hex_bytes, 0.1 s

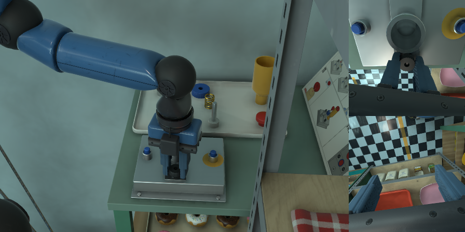R -160 520 209, 0 100 0, 9 0 100, 94. L -3 622 615, 0 100 0, 96 0 -27, 26. Base. Camera 682, -1 62 79, 100 1 0

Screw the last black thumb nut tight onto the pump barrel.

800800800800800800000800800804800800AE9FFF800800800
